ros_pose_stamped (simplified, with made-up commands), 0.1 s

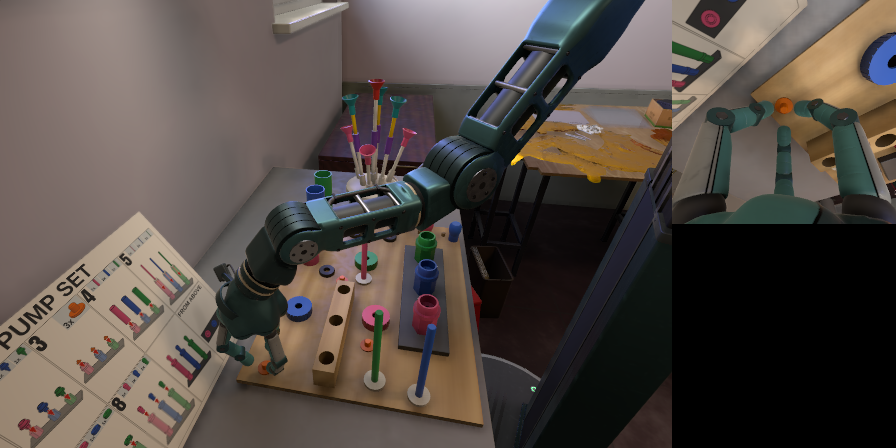R 398 442 46, 0 0 -100, -73 -69 0, 30, tips 0 -23 152, 20 11 152, -21 12 152. Base. Camera 99 685 549, 44 -70 -56, -85 -52 -2
pose: {position: {x: 0.3975, y: 0.4424, z: 0.0461}, orientation: {x: -0.918, y: 0.396, z: 0.000, w: 0.000}}
gripper: {position: 0.0300}
thumb: {thumb_x: 0.0000, thumb_y: -0.0232, thumb_z: 0.1523}
index: {index_x: 0.0199, index_y: 0.0115, index_z: 0.1525}
middle: {middle_x: -0.0206, middle_y: 0.0119, middle_z: 0.1524}
base: {forward: 0.0000, left: 0.0000, turn_left: 0.000}

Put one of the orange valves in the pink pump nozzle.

pose: {position: {x: 0.3976, y: 0.4425, z: 0.0330}, orientation: {x: -0.918, y: 0.396, z: 0.000, w: 0.001}}
gripper: {position: 0.0213}
thumb: {thumb_x: 0.0000, thumb_y: -0.0190, thumb_z: 0.1523}
index: {index_x: 0.0159, index_y: 0.0085, index_z: 0.1525}
middle: {middle_x: -0.0169, middle_y: 0.0101, middle_z: 0.1523}
base: {forward: -0.0001, left: 0.0000, turn_left: 0.000}
